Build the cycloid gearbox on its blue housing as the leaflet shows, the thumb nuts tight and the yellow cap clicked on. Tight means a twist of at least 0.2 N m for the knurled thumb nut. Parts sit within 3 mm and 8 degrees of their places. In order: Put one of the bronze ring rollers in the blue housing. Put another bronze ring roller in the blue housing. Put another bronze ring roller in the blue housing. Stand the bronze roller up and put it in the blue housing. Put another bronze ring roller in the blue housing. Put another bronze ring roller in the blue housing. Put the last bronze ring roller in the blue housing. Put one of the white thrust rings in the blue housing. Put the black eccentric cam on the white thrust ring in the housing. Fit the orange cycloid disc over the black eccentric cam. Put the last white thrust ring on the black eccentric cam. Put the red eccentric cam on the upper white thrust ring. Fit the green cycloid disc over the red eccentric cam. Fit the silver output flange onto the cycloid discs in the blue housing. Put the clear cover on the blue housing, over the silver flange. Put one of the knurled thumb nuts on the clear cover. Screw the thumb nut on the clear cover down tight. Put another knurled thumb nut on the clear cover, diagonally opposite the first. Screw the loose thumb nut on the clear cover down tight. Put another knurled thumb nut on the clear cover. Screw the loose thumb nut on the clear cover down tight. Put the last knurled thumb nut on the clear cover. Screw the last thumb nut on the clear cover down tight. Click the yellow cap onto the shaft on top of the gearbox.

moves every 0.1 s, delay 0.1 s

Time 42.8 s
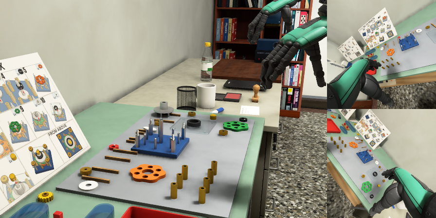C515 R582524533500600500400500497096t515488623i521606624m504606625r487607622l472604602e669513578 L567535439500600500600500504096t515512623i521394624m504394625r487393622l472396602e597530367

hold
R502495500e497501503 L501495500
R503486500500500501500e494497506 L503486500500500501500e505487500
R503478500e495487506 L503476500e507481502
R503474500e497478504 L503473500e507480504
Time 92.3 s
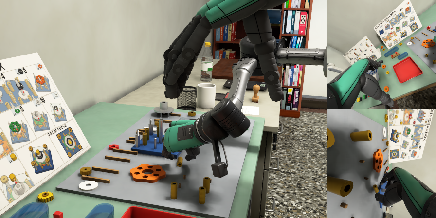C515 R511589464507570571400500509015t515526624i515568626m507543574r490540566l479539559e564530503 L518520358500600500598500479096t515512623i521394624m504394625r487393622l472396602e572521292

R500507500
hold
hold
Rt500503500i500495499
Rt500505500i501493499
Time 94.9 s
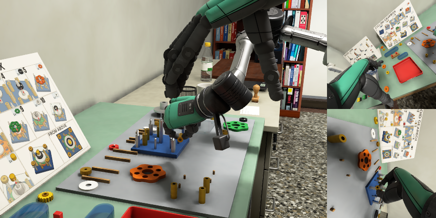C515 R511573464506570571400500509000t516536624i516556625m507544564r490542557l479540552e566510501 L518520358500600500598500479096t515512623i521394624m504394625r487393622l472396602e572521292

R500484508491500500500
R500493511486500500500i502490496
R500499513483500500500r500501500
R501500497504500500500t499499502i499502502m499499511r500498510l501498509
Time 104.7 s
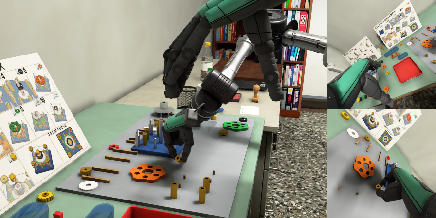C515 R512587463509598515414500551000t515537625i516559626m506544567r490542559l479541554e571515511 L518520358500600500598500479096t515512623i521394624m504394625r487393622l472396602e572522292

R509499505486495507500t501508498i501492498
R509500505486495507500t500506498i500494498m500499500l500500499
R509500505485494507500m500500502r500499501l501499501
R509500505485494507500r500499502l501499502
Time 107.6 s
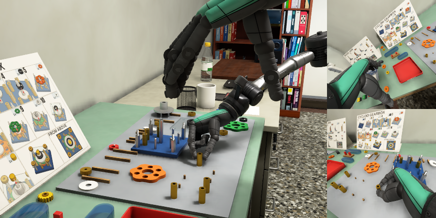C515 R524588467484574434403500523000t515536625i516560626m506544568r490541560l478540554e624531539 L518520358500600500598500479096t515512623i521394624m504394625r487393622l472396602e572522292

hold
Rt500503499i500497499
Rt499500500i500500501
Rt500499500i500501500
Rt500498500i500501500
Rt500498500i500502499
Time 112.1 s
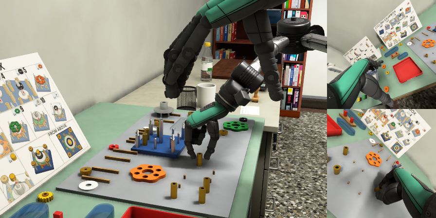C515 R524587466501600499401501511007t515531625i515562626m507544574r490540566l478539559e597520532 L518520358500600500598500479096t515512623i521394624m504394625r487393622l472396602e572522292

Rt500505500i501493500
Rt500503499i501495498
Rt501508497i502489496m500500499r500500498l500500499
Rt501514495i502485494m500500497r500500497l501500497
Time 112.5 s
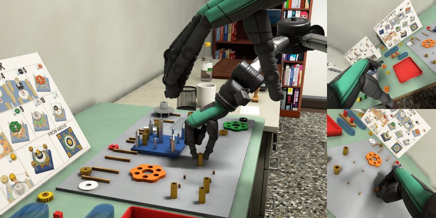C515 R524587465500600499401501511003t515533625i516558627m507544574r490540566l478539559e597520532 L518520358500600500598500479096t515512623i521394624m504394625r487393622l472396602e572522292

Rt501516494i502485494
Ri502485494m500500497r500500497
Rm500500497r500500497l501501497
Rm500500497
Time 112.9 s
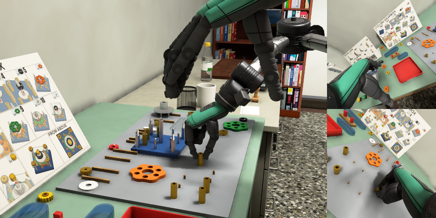C515 R524587466501600499401501511002t515534624i516557626m507544571r490540563l479539557e597520532 L518520358500600500598500479096t515512623i521394624m504394625r487393622l472396602e572522292

Rt502515496m500500497r500500497
Rm500500497r500501497l500500498
R500494500
R500484500m500500497r500501497l500500498e502490499
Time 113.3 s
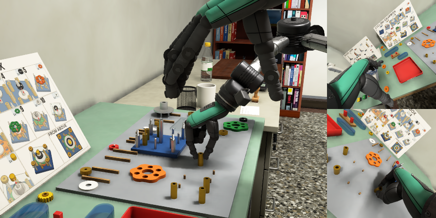C515 R524587466501600499401501511002t515533624i516556626m507544567r490540559l479540554e597520532 L518520358500600500598500479096t515512623i521394624m504394625r487393622l472396602e572522292

R501470500
R501458499
R499456501m500501498r500501499l500501499
R495461503
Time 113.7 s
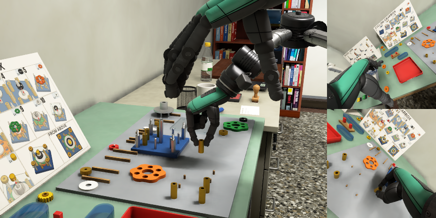C515 R524576465500600499401500511002t515534625i516556626m507544565r490541557l479540552e599515532 L518520358500600500598500479096t515512623i521394624m504394625r487393622l472396602e572521292

R486473508500499500500
R475487515500497500500r499501499l500501499
R465497522500496500500
R458501526500496500500e490501496
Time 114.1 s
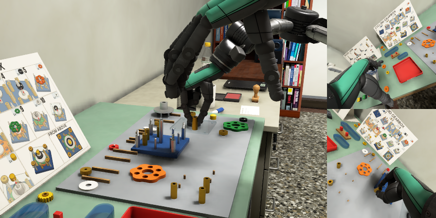C515 R518564469500600499400500509002t515534625i516556626m507545563r490542556l478541551e599512532 L518520358500600500598500479096t515512623i521394624m504394625r487393622l472396602e572521292

R457502526500496500500e488500494
R460502524500496500500
R469507518500497501500
R481518512
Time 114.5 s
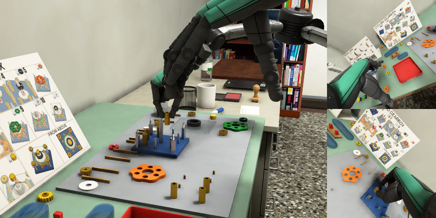C515 R501565480501600499400501503002t515534625i516556626m507545563r490542556l478542551e594513529 L518520358500600500598500479096t515512623i521394624m504394625r487393622l472396602e572522292

R491523506
R497520502
R500513500
hold
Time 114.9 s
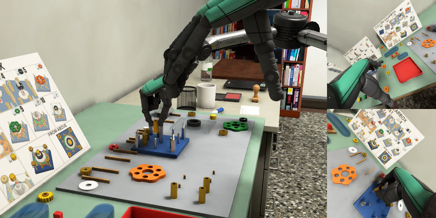C515 R495573483501600499400501502002t515534625i516556626m507545563r490542556l478542551e592516529 L518520359500600500598500479096t515512623i521394624m504394625r487393622l472396602e572522292

hold
hold
hold
hold
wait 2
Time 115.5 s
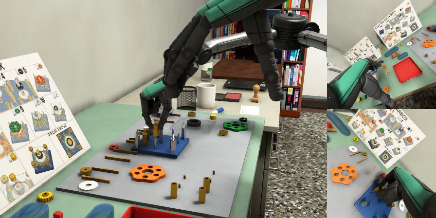C515 R495574483500600499400500502002t515534625i516556626m507545563r490542556l478542551e592517529 L518520358500600500598500479096t515512623i521394624m504394625r487393622l472396602e572522292

R500501501500499501500
R500502501498499502500
R501504501498500502500
R501505501
R500505501
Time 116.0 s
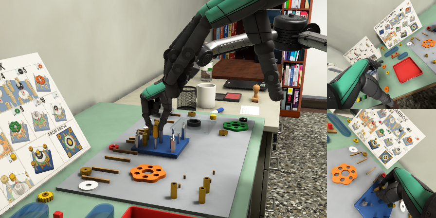C515 R495575483498600498400498501002t515534625i516556626m507545563r490542556l478542551e593518530 L518520358500600500598500479096t515512623i521394624m504394625r487393622l472396602e572522292

R500505500
R500505500
R500505500
R500505500
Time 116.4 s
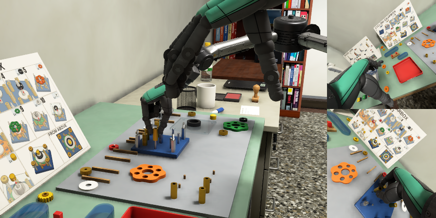C515 R495578484498600498400498501002t515534625i516556626m507545563r490542556l478542551e593519530 L518520358500600500598500479096t515512623i521394624m504394625r487393622l472396602e572522292

R500506500
R500506500
R500505500
R501505500
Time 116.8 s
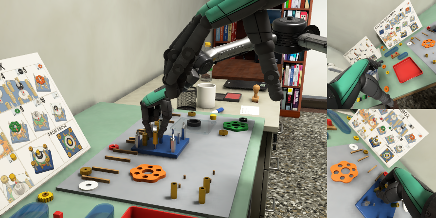C515 R495580484498600498400498501002t515534625i516556626m507545563r490542556l478542551e592520530 L518520358500600500598500479096t515512623i521394624m504394625r487393622l472396602e572522292

R501505500
R500505500
R500506500
R500504500
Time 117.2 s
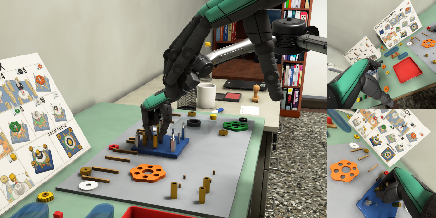C515 R495583484498600498400498501002t515534625i516556626m507545563r490542556l478542551e592521530 L518520358500600500598500479096t515512623i521394624m504394625r487393622l472396602e572522292

hold
hold
hold
hold
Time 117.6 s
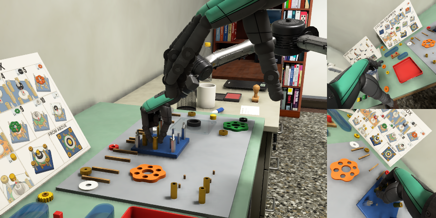C515 R495584484498600498400498501002t515534625i516556626m507545563r490542556l478542551e592521530 L518520358500600500598500479096t515512623i521394624m504394625r487393622l472396602e572522292

Rt501512496i502489496
Rt500504499i500496499
Rt500499500i500501500
R501498500t500499500i500501500
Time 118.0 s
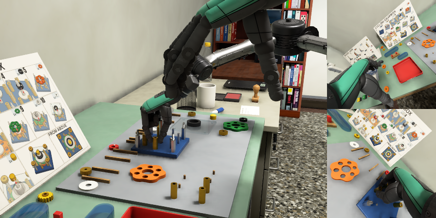C515 R495584484498600498400498501003t515533625i516557626m507545563r490542556l478542551e592521530 L518520358500600500598500479096t515512623i521394624m504394625r487393622l472396602e572522292

R501490500t500498500i500502500
R500480500t500498500i500502500e503489500
R501470499t500496500i499503500
R503465495t500499500m500500502r500498502l500499501
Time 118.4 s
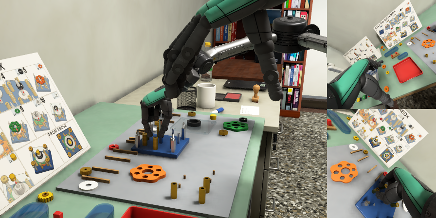C515 R495578484498600498400498502007t515531625i516559626m507545563r490542556l478542551e592519530 L518520359500600500598500479096t515512623i521394624m504394625r487393622l472396602e572522292

R509475485t500495500i499507500m500498506r500498506l501498505
R515489473500501499500t500497500i500507500m500499504r500499505l500498504
R521499463500502499500m499499507r500500504l501499506
R524504458501503500500r500500502
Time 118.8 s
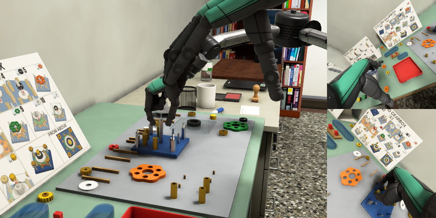C515 R500570476498600498400498502014t515526625i515566626m507544568r490541561l478540555e593515529 L518520359500600500598500479096t515512623i521394624m504394625r487393622l472396602e572521292

R526507455501503500500m500500505r500500502l501500504
R526508455500502499500m500500502r500500502l500500502e483494487
R526508455500502499500m500500502r500500502e480492483
R526507455501502499500r500500502l500500501
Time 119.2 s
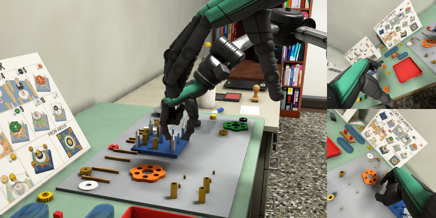C515 R510573457499600498400499506015t515526625i515568626m506543573r490541563l478539559e587513525 L518520358500600500598500479096t515512623i521394624m504394625r487393622l472396602e572521292

R525506456501502499500r500500502
R524507459500502499500r500500502
R520508465500502499500
R516510472
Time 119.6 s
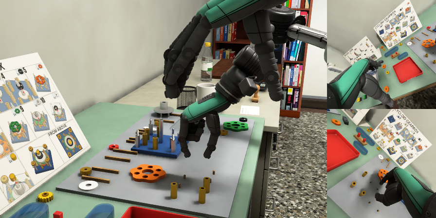C515 R521576438500600499400500510015t515526625i515568626m506543574r490540566l478539559e577511516 L518520358500600500598500479096t515512623i521394624m504394625r487393622l472396602e572521292

R510511483500501500500
R505511493
R502507498
hold
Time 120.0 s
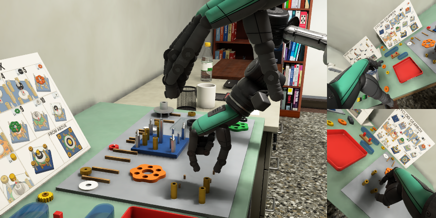C515 R524581432500600500401500511015t515526625i515568626m506543574r490540566l478539560e571512510 L518520358500600500598500479096t515512623i521394624m504394625r487393622l472396602e572521292

R500500500
hold
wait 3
R500507501500500499500
R500515501
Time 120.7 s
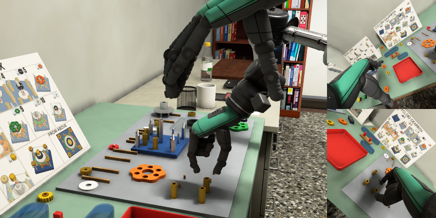C515 R524581432500600500401500511015t515526625i515568626m506543574r490540566l478539560e571512510 L518520358500600500598500479096t515512623i521394624m504394625r487393622l472396602e572521292

R501517500
R500513500
R500507500
hold
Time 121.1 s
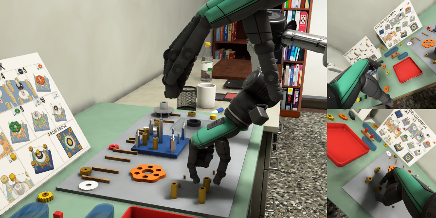C515 R524587432501600500401501511015t515526625i515568626m506543574r490540566l478539560e570515510 L518520358500600500598500479096t515512623i521394624m504394625r487393622l472396602e572521292

hold
Rt500504500i500495500
Rt500506500i500492500
Rt500506500
Rt500506499i500492499
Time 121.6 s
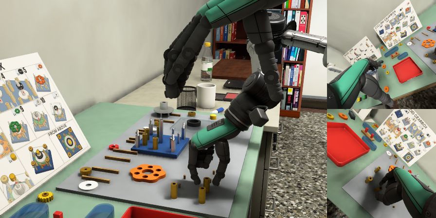C515 R524587432501600500401501511010t515529625i515565626m506543574r490540566l478539560e570516510 L518520358500600500598500479096t515512623i521394624m504394625r487393622l472396602e572521292

Rt500505500i501492500
Rt500505500i501493500
Rt501503499i501495498
Rt501509496i502490495m500500498r500500498l501500498
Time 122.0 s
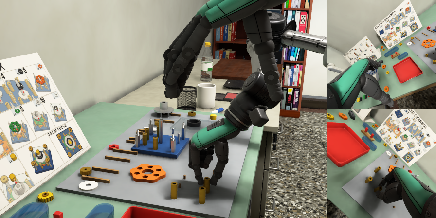C515 R524587432501600500401501511003t515533625i516558627m506543574r490540566l478539560e570516510 L518520358500600500598500479096t515512623i521394624m504394625r487393622l472396602e572521292

Rt502514494i503486493m500500497r500500497
Rt501515495m500500497l501500497
Ri502487495m500500497r500500497
Rt502512497i501489496m500500497r500500497l501500498
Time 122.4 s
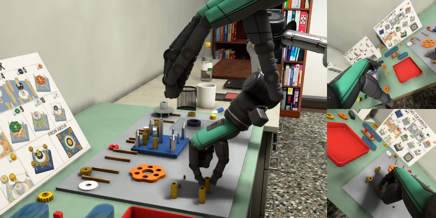C515 R524587432501600500401501511001t515534624i517557625m506543571r490540563l479539557e570516510 L518520358500600500598500479096t515512623i521394624m504394625r487393622l472396602e572521292

Rt503507498i500493498m500500497l501500498
Rt503506499i500495499m500500497r500500497l500500498
Rm500500497l500500498
R500498500i500493498r500501498l500501498
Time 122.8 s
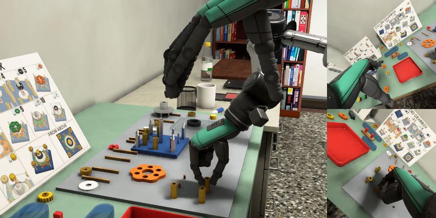C515 R524587432501600500401501511002t515534624i516558626m506544568r490540561l479540555e570516510 L518520358500600500598500479096t515512623i521394624m504394625r487393622l472396602e572521292

R500490501m500501498e502490499
R500480503e505488502
R496474511500502500500e510488508
R492474522500505500500
